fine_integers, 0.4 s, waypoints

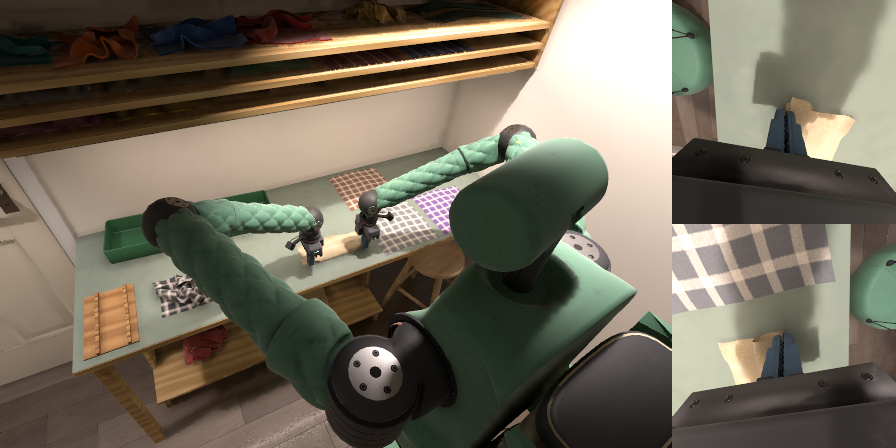R 693 -233 20, 0 0 -100, -99 11 0, 3. L 720 -5 21, 0 0 -100, 99 -11 0, 3. Base. Camera -77 426 1045, 61 -41 -68, -52 -85 4
69345,-23278,2008,20957,-23396,-82,342,72030,-473,2114,-23426,-20917,-41,290,0,0,0

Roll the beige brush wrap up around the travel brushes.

69625,-23399,3478,20834,-23253,-308,598,72308,-387,3608,-23263,-20766,202,620,2,-1,1
